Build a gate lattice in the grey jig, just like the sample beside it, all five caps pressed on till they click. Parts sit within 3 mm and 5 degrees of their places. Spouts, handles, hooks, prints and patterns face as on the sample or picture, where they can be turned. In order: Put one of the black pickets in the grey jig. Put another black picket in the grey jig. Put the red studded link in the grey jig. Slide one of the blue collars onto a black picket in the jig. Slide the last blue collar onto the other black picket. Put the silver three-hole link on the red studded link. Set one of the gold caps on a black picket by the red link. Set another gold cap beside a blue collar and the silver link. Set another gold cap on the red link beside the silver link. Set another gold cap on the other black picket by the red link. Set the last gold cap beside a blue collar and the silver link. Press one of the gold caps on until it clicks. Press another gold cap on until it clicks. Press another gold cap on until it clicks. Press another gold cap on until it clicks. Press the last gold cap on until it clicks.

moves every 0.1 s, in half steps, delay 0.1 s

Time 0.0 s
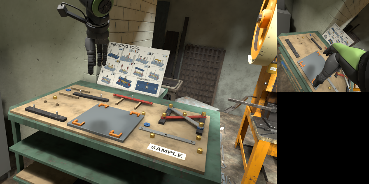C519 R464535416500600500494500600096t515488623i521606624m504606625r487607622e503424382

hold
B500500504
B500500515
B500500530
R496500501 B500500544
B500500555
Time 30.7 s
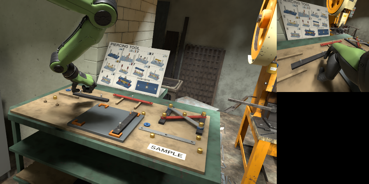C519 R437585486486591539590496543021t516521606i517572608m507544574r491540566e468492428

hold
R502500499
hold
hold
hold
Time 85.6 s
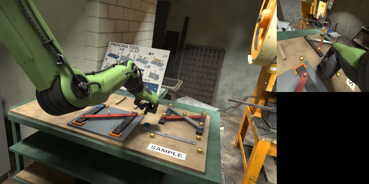C519 R513585444497596526599499516000t521544581i518548625m506543574r490540566e461537358

hold
R500502500500500500500
hold
hold
R502508499
R503518501500498500500
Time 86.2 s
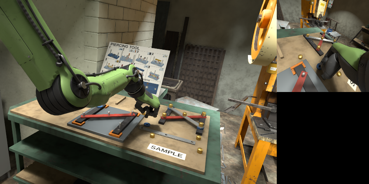C519 R514588444496597526599500516000t521544581i518548625m506543574r490540566e461537359

R501522502
R501522502500496500500
R502524499500496500500
R500522500500496500500
R500512500
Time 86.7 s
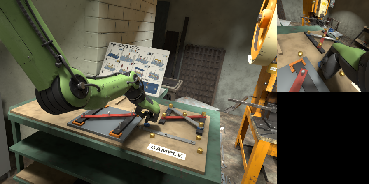C519 R515595444495597526598500519000t521544581i518548625m506543574r490540566e460537360

hold
hold
R500502500i499500500
R500504500
Ri499501500
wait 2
Ri499503501
R498502501i499503501
R499502509500498500500i499503501
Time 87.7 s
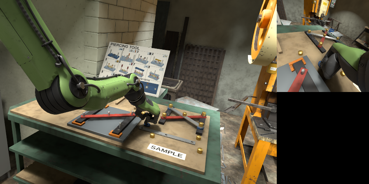C519 R515595444495596526598500519000t521544581i517546624m506543574r490540566e460538361

R502502521500496500500
R504504526500496500500
R504504526500496500500
R501502525500496500500i499503501
R503502525498496501500
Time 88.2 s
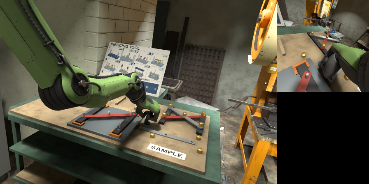C519 R515595449494596526597500522000t521544581i517547624m506543574r490540566e459537365

R502504516
R500502506i499503501
R500492500500502500500
R501484497
R502484499i500499500
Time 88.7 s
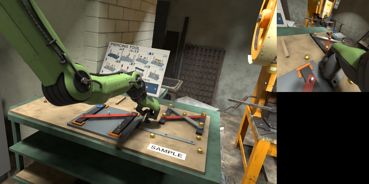C519 R515595452494597525597500524000t521544581i517550625m506543574r490540566e459537369

hold
Ri500498499
Ri500499500
R498498501
R500486500500502500500
R500470500500506500500
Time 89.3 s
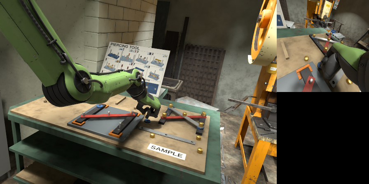C519 R515593452494597525597500523000t521544581i517548625m506543574r490540566e460537368

R500456500500508500500
R498450501500508500500
R498454501500506500500
R500464500500504500500
R500480500500502500500
